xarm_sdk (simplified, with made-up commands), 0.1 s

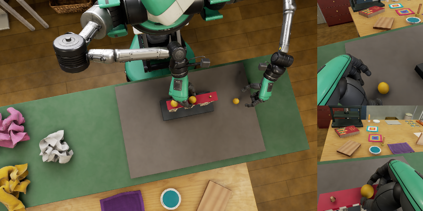R 487 38 1009, 25 45 -86, 87 -49 0, 15, tips 15 26 125, 16 67 126, 6 44 74, -10 40 66, -22 39 59. L 506 310 863, 1 -51 -86, -100 -1 -1, 35, tips 15 -12 124, 15 -81 125, 6 -43 74, -10 -40 66, -21 -39 60. Base. Camera 602 -119 1865, -13 3 -99, 19 98 0
right.set_servo_cartesian([486.8, 37.9, 1009.5, -179.8, -30.7, 60.4])
right.set_gripper_position(129)
right.move_thumb(15.3, 26.0, 124.6)
right.move_index(15.5, 67.3, 125.7)
right.move_middle(6.2, 43.8, 74.3)
right.move_ring(-10.0, 40.4, 66.0)
right.move_little(-21.5, 39.1, 59.4)
left.set_servo_cartesian([505.8, 309.9, 862.5, -179.5, -30.9, -89.5])
left.set_gripper_position(306)
left.move_thumb(15.1, -12.3, 124.1)
left.move_index(15.0, -80.6, 125.3)
left.move_middle(6.5, -43.1, 73.9)
left.move_ring(-9.6, -39.9, 66.2)
left.move_little(-21.0, -38.7, 59.6)
base.move(0.0, 0.0, 0.0)

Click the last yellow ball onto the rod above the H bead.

right.set_servo_cartesian([487.1, 37.7, 1009.3, -179.8, -30.7, 60.3])
right.set_gripper_position(114)
right.move_thumb(15.2, 24.5, 124.5)
right.move_index(15.5, 61.3, 125.7)
right.move_middle(6.2, 43.9, 74.1)
right.move_ring(-9.7, 40.5, 65.6)
right.move_little(-21.3, 39.1, 59.0)
left.set_servo_cartesian([506.0, 309.8, 862.3, -179.5, -30.9, -89.5])
left.move_thumb(15.2, -12.4, 124.1)
left.move_index(14.9, -79.9, 125.2)
left.move_middle(6.5, -43.1, 74.0)
left.move_ring(-9.6, -39.8, 66.2)
left.move_little(-20.8, -38.7, 59.6)
base.move(0.0, -0.1, 0.0)
